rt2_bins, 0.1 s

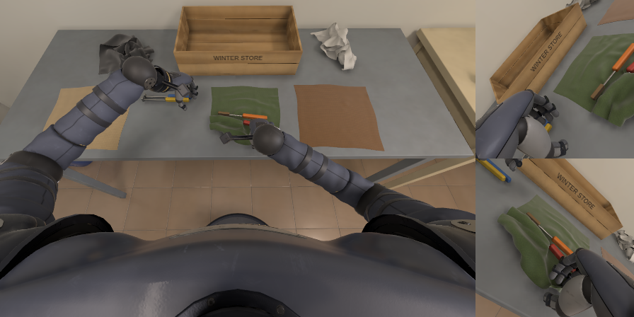R 435 -57 20, 0 0 -100, 100 -1 0, 24, tips 15 27 124, 21 67 126, 4 67 125, -12 67 121, -28 69 109. L 560 172 83, 0 0 -100, -90 43 0, 40, tips 15 -19 125, 21 -75 125, 4 -74 125, -12 -75 122, -28 -77 109. Base. Head 0 66. Camera 110 0 597, 41 0 -91, 0 -100 0

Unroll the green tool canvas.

0 127 127 137 128 128 128 190 128 128 128 128 128 128 128 128 128 128 128 128 128 128 128 126 126 127 126 128 126 147 128 128 128 128 128 128 128 128 128 128 128 128 128 128 128 128 128 128 128 128
